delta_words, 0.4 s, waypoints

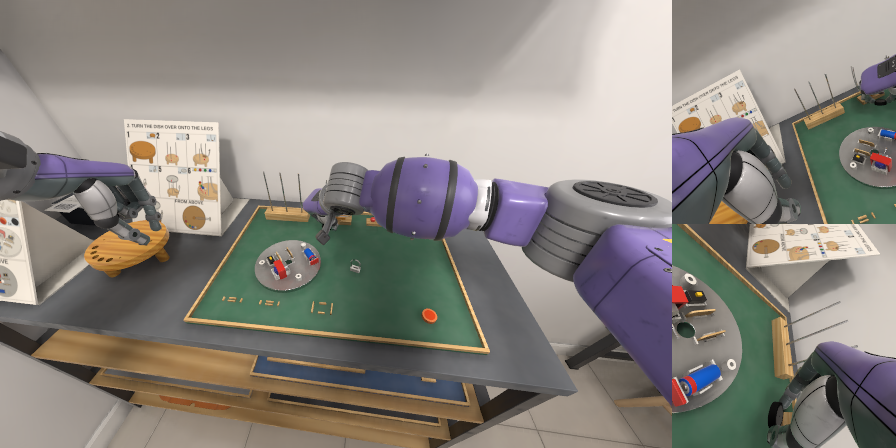R -22 360 445, 25 89 37, -76 -5 64, 11, tips 15 29 125, 15 66 126, 7 44 67, -10 41 60. L -284 219 257, 12 99 4, 3 4 -100, 6, tips 15 -31 124, 16 -60 126, 7 -44 74, -10 -40 66. Base. Head 0 39. Camera 426, 0 63 78, 100 0 0

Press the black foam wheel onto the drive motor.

R left 26 up 1 near 41 tipnear 23 cw 6 tipleft 24 close 11t501507498i501492498m500500500r500500500 L right 95 down 82 away 43 tipaway 3 ccw 19 tipright 14 close 5t500497499i500506499m500500500r500500499 B500500500 E500500
